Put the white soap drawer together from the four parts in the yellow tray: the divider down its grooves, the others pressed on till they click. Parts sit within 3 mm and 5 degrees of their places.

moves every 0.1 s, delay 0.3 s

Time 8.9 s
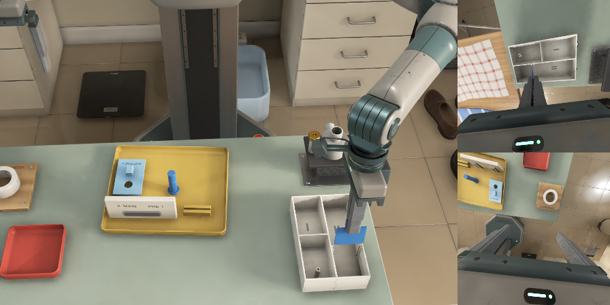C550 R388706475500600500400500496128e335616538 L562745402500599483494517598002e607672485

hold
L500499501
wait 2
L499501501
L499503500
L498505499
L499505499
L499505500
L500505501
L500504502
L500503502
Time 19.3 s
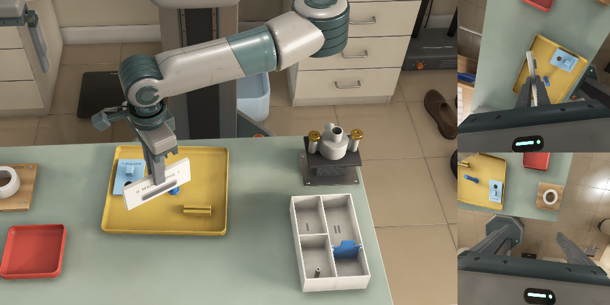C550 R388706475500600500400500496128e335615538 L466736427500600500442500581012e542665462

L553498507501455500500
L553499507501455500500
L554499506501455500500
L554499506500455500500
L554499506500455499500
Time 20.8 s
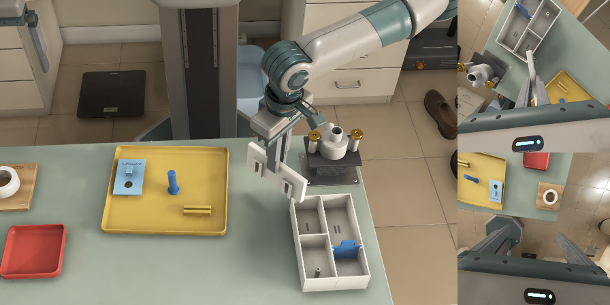C550 R388706475500600500400500496128e335616538 L527734433499600500436499423012e597658480

L547513505500457499500e527504522
L536518504500466499500
L524519504500477500500
L512515503
L505510502
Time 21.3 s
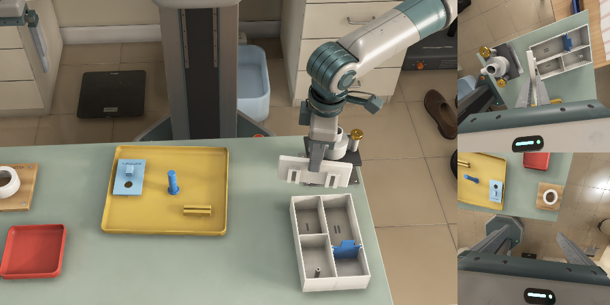C550 R388706475500600500400500496128e335616538 L547737436500600500491500400012e610659490

L501505501
L500503501
L500502501
hold
hold
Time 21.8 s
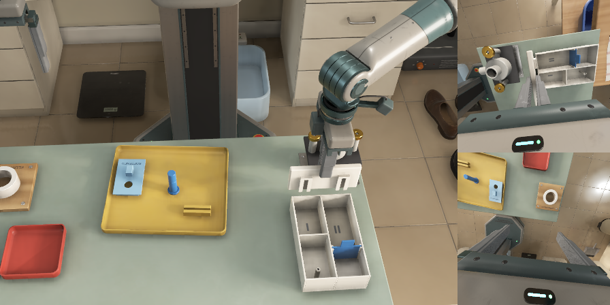C550 R388706475500600500400500496128e335616538 L551742436500600500506500400012e614662492

hold
hold
hold
hold
L500499501
hold
L499499501
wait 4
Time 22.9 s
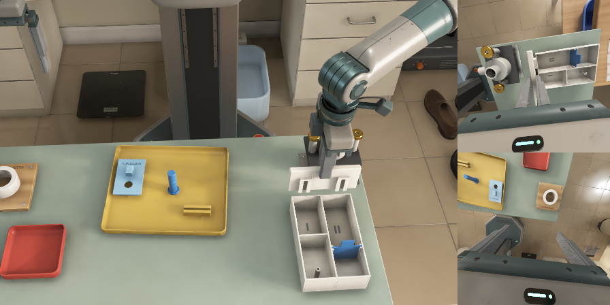C550 R388706475500600500400500496128e335616538 L551743436500600500506500400012e614662492

L500501501
L500503501
L500505501
L499506501500499500500
L499506501
L500506501
L500507501
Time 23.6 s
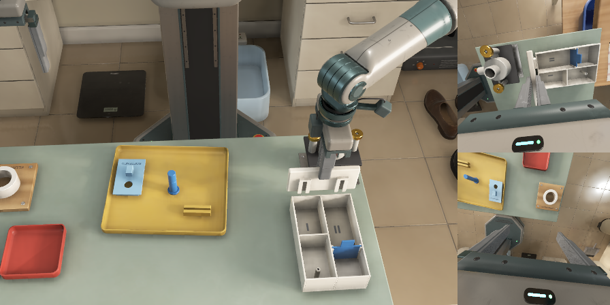C550 R388706475500600500400500496128e335616538 L551744436500600500506500400012e614662492

L501507501
L501507501
L501507501
L500507501
L500507501
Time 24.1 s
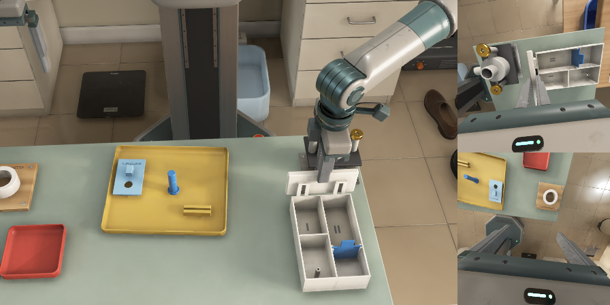C550 R388706475500600500400500496128e335616538 L550747436500600500507500400012e613664491

L500507501
L500507501
L500507501
L500507501
L501507501
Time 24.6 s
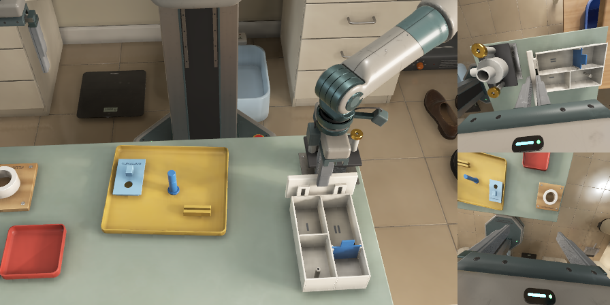C550 R388706475500600500400500496128e335616538 L550750436500600500507500400012e613666491

L501507501
L501507501
L500507501
L500507501
L500507501
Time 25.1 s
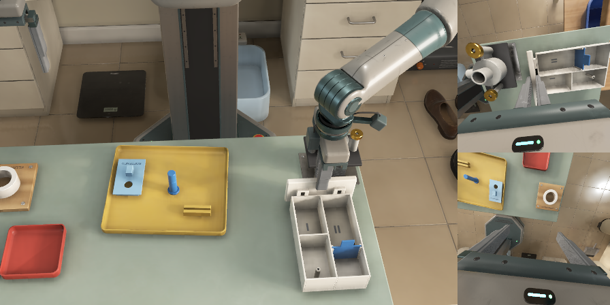C550 R388706475500600500400500496128e335616538 L550753436500600500507500400012e613667491

L500507501
L500507501
L500507501
L500507501
L501508501
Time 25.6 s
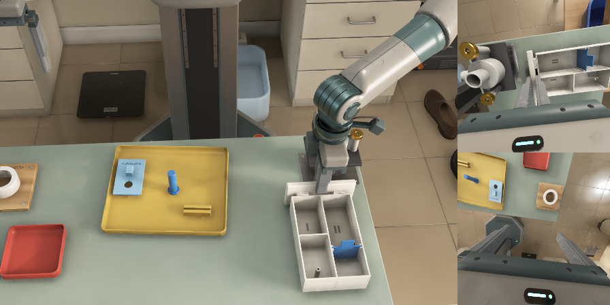C550 R388706475500600500400500496128e335616538 L550756436500600500507500400012e613669490

L501510501
L501512501
L501500500500500500500
hold
hold
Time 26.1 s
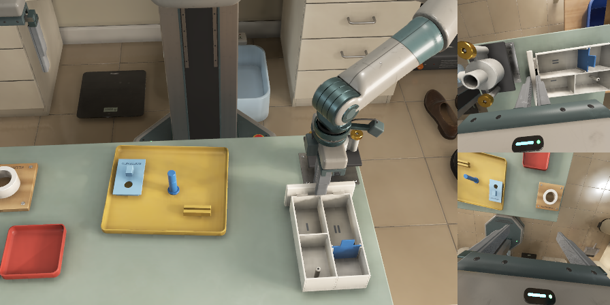C550 R388706475500600500400500496128e335616538 L550757436500600500507500400012e612670490

L500500501
hold
hold
L500498502
L500496502
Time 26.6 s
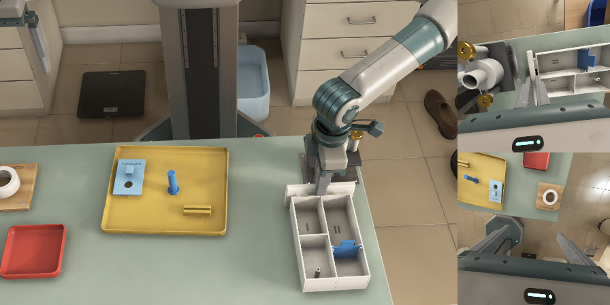C550 R388706475500600500400500496128e335616538 L550757436500600500507500400012e612670490

hold
hold
hold
hold
hold
hold
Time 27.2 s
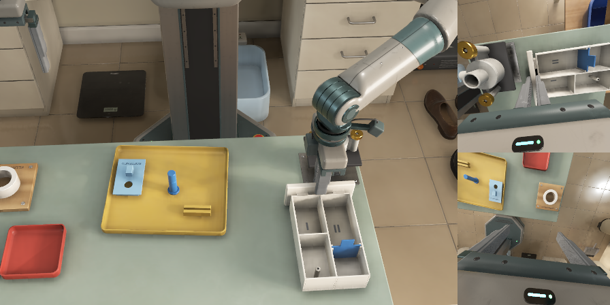C550 R388706475500600500400500496128e335616538 L550757436500600501507501400012e613670490

hold
hold
L500499501499500500511
hold
hold
L501500501
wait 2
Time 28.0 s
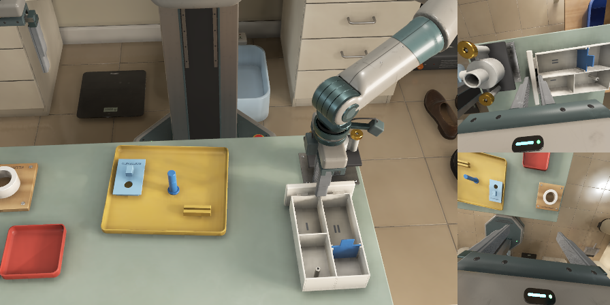C550 R388706475500600500400500496128e335616538 L550757436500600500507500400023e613669490

hold
hold
L501499501
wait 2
L501489501
L498478501500501500500
L485469503500505500500
L468467505500511500505
L447473507500516500500
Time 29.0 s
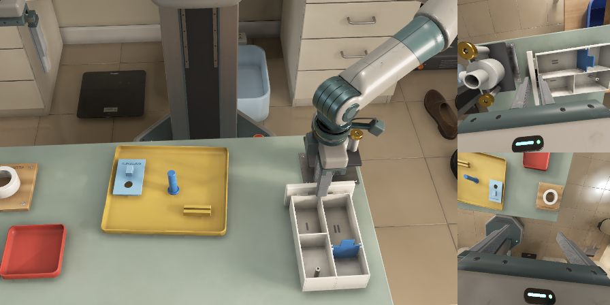C550 R388706475500600500400500496128e335616538 L550757436500600500507500400023e613669490

L432482508500520500503e459489469
L423490509500521500500e449493464
L419495510500522500504e445495464
L418497510500522501500e440497465
L418499510500523501500
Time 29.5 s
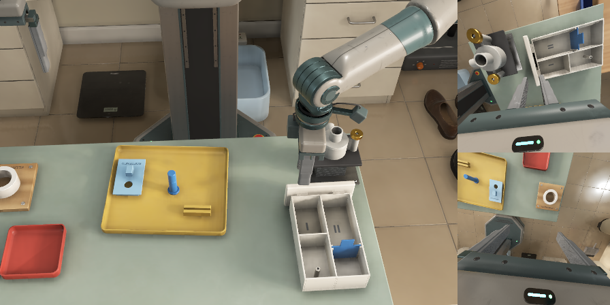C550 R388706475500600500400500496128e335616538 L538746437500600500493500400031e606664485

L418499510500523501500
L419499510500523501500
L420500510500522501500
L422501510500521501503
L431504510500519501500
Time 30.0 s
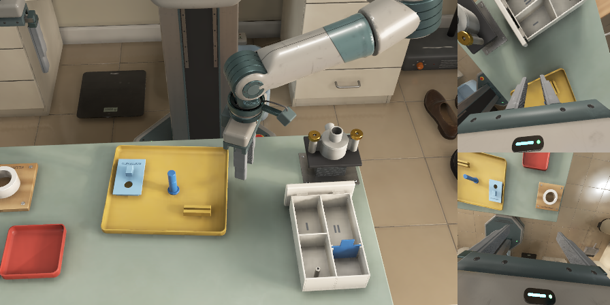C550 R388706475500600500400500496128e335616538 L509745440500600500466500406035e583663472

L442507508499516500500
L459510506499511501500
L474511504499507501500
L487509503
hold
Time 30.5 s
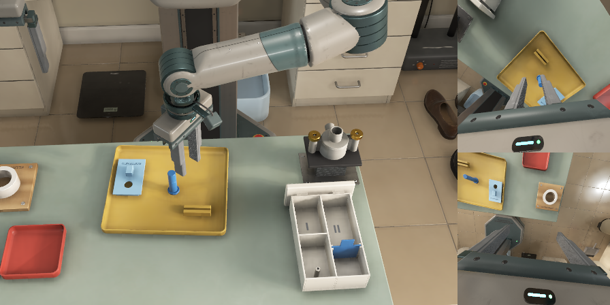C550 R388706475500600500400500496128e335616538 L477746443500600501439501421038e558665464

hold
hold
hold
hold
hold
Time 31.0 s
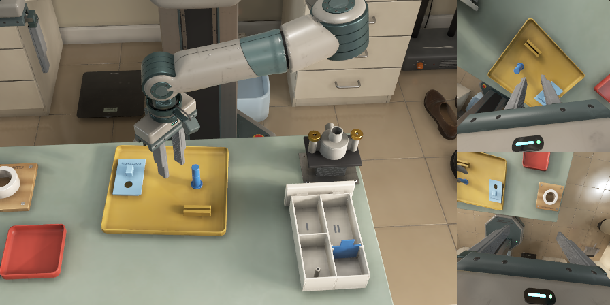C550 R388706475500600500400500496128e335616538 L470749444500600500434500424038e552667463

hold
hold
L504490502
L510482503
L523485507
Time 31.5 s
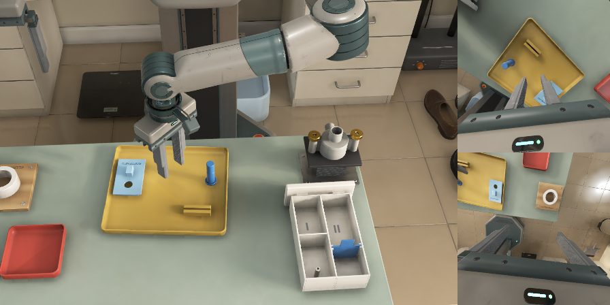C550 R388706475500600500400500496128e335616538 L470750444500600500434500425038e552667463

L533495511
L532508511e526502504
L523515507
L511513504
hold
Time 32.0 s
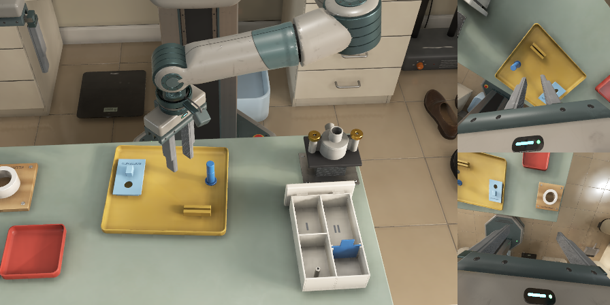C550 R388706475500600500400500496128e335616538 L476746446500600500435499424038e557665464

L502503502
L501501502500501500500
L502500501
hold
L501499501500500500500
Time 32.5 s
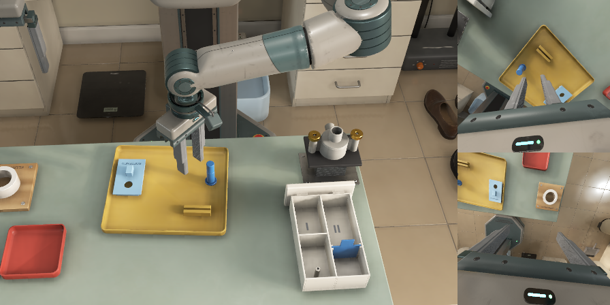C550 R388706475500600500400500496128e335616538 L480750447500600500434500424038e562666464

L501497501
L503489502
L509482503
L522484507
L533494510
L532506510
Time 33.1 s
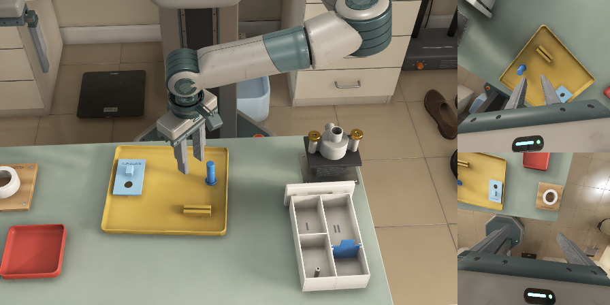C550 R388706475500600500400500496128e335616538 L480750447500600500434500425038e562666465

L523514507
L512513505
hold
hold
hold
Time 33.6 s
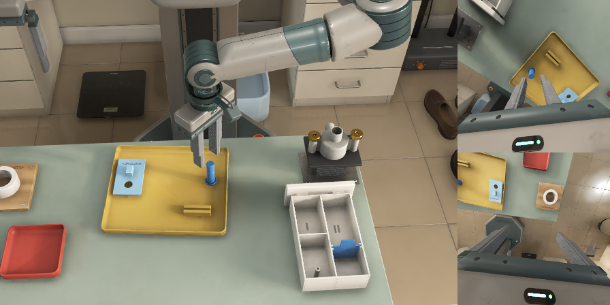C550 R388706475500600500400500496128e335616538 L490748450499600500434499425038e572665467

hold
hold
hold
L501506501
L501512501
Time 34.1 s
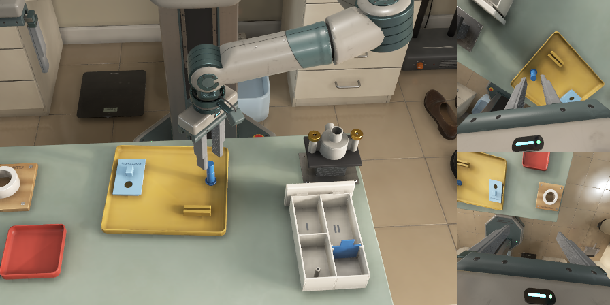C550 R388706475500600500400500496128e335616538 L490750450500600500434500425038e572666467

L501519501
L501522501
L502520501
L502515502
L501509502
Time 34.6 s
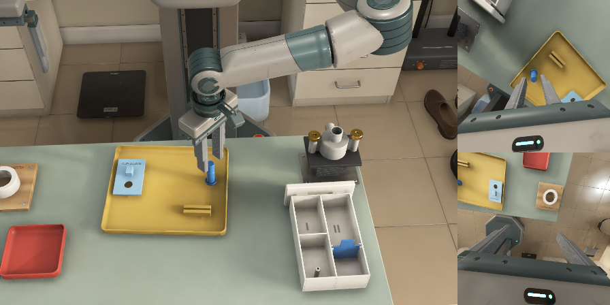C550 R388706475500600500400500496128e335616538 L491753450500600500434500425038e572668467

hold
hold
L501499501500500500462
hold
hold
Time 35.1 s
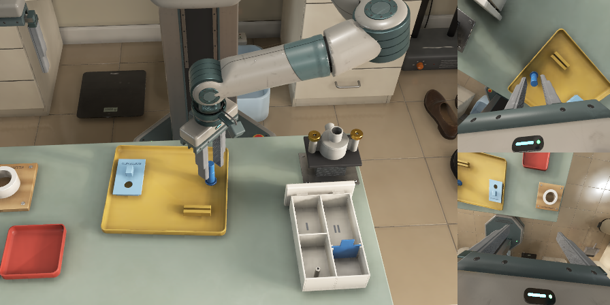C550 R388706475500600500400500496128e335616538 L491759450500600500434500425038e572672467

hold
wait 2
L501489501
L501477500
L504461497500504500500e504475503
L508451493500509500500e507468505
